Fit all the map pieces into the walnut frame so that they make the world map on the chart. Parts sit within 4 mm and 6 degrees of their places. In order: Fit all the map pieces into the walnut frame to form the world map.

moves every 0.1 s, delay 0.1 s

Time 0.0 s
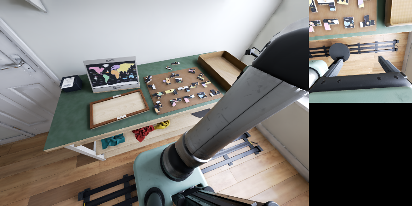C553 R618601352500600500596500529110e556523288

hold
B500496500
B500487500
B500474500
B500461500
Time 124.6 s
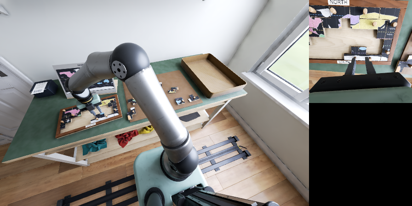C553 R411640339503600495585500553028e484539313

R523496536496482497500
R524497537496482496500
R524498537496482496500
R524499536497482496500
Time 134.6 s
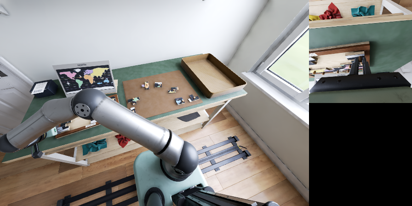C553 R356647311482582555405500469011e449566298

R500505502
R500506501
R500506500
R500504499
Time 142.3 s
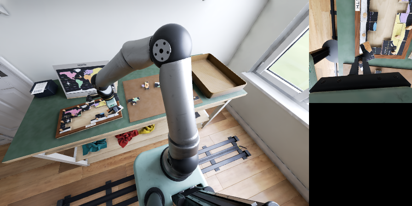C553 R436638339500600500459500591011e506530313

R485500498500518500500
R485499498500518500500
R484499498500518500500
R484500497500518500500
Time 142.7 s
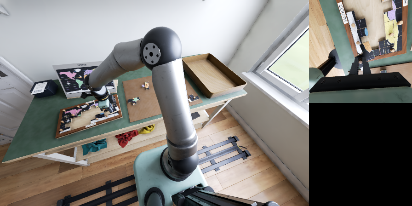C553 R429638338500600500486500599011e500532313

R484500497500518500500
R485500497501518500500
R485500497501518500500
R484500497500518501500
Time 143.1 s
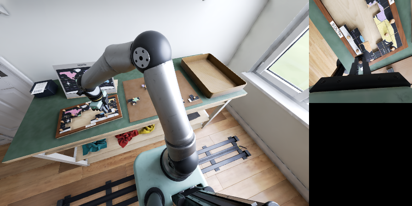C553 R422638337501600500515500599011e495533312

R484501498500518501500
R484501498500518500500
R484501497500518500500
R485501498500518500500
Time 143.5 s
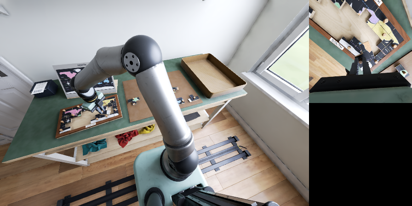C553 R414638336500600500542500591011e489536311

R485501498500518500500
R485501497500518500500
R484501497500518501500e489506500
R484501497500518501500e489507500
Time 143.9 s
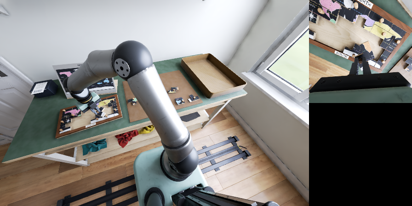C553 R408638335500600500566500575011e483538311

R485501498500518500500
R484501497500518500500
R484502497500518500500
R485502498500518500500
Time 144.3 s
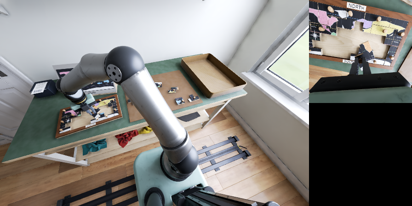C553 R400639333500600500585500553011e477541309

R485502497500518500500
R484502497500518500500
R484503497501518500500
R485505498500517500500
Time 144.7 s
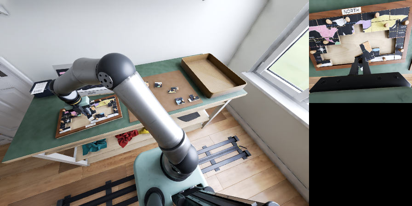C553 R393640332500600500596500528011e471545307

R488509499500515501500
R493513499500513501500
R497513499500508500500
R499512499
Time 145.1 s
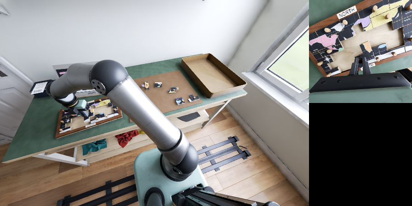C553 R389644332500600500600500506011e467548307

R500509500
R500504501
R500501500
hold
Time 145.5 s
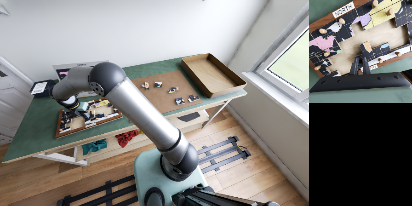C553 R389648332500600500600500505011e466549307

R500500500
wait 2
R499501499
R498503499
R498505499
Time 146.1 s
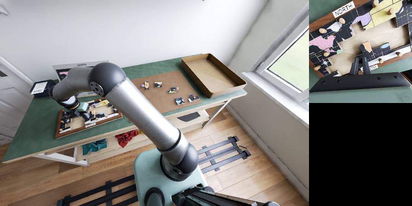C553 R388648331500600500600500505011e466549307

R500506500
R501506500
R502505499
hold
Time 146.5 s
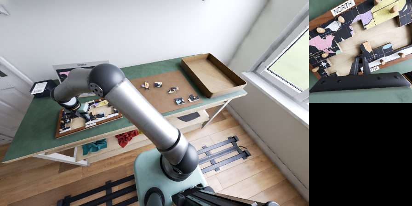C553 R389651331500600500600500505011e465550307

hold
hold
R500500500500500500510
R500500500500500500508
R500498500
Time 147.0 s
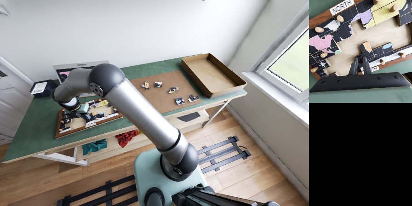C553 R389651331500600500600500505021e465550307

R500488500
R502479501500499500509
R511480507500492500500
R522485515500486500500
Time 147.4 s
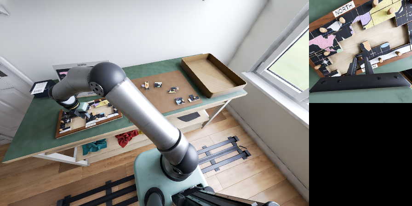C553 R389646331500600500600500506028e467548307

R534491522500483500500
R542495526500482500500
R545497529500482500500
R545497530500482500500e532488513
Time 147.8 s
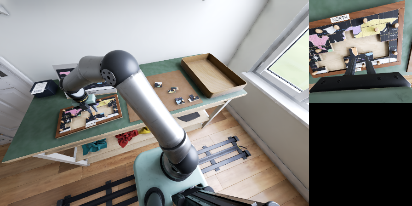C553 R406641342500600500594500534028e482540311

R546497529500483499500e532490513
R546497529500483499500e530491510
R545498529500482500500
R545499529500482500500
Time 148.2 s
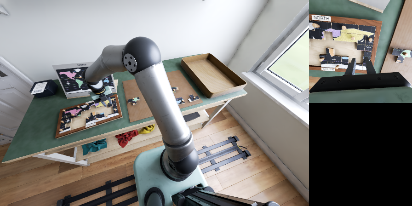C553 R426640355500600500581500558028e496535316

R545499529500483499500
R545499529500483499500
R546499530500483500500
R545500530500482500500
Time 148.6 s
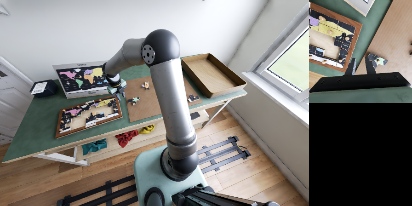C553 R447640368500600500563500578028e507533319

R545500529500482500500
R546501529500483499500
R546501529500483499500
R544502529500482500500
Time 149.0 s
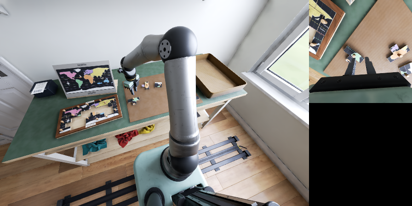C553 R467640381500600500539500592028e518534323

R545502529500482500500
R546502529500483500500
R546503529500483500500
R545503529500482500500e527511513
